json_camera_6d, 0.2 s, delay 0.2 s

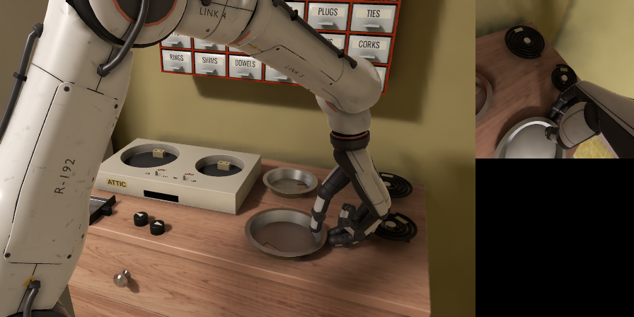R 175 139 804, -47 77 42, 88 47 12, 20, tips 21 46 177, 33 87 178, 9 87 178, -14 57 93, -31 55 84. Base. Camera 505, 0 -90 -43
{"arm": {"position": [0.175, 0.139, 0.804], "rotation": [0.108, -0.428, 0.898, 0.876, 0.468, 0.118], "gripper": 0.020, "thumb": [0.021, 0.046, 0.177], "index": [0.033, 0.087, 0.178], "middle": [0.009, 0.087, 0.178], "ring": [-0.014, 0.057, 0.093], "little": [-0.031, 0.055, 0.084]}, "base": [0.000, 0.000, 0.000]}

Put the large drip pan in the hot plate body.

{"arm": {"position": [0.173, 0.140, 0.806], "rotation": [0.108, -0.428, 0.897, 0.877, 0.467, 0.117], "gripper": 0.016, "thumb": [0.021, 0.050, 0.177], "index": [0.033, 0.085, 0.178], "middle": [0.009, 0.085, 0.178], "ring": [-0.014, 0.057, 0.094], "little": [-0.029, 0.056, 0.084]}, "base": [0.000, 0.000, 0.000]}
